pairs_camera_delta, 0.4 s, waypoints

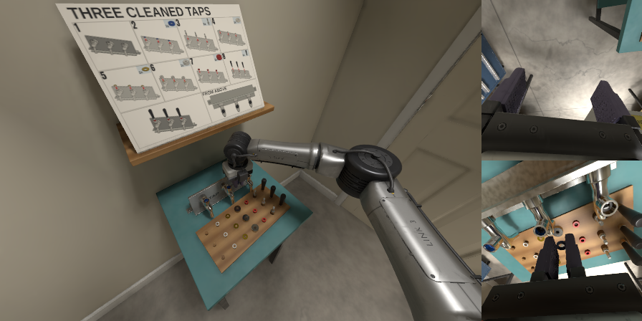R -13 79 613, -3 70 72, 89 -30 34, 14. L -398 185 164, 0 72 69, 95 -23 23, 94. Base. Head -19 44. Camera 1422, 0 -72 -69

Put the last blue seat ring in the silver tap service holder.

R: position x=+41 y=-42 z=+31 rotation rx=+1.2 ry=+0.5 rz=+0.6 grip=-4 | L: position x=+0 y=+0 z=+0 | base forward=+0 left=+0 turn_left=+0.0
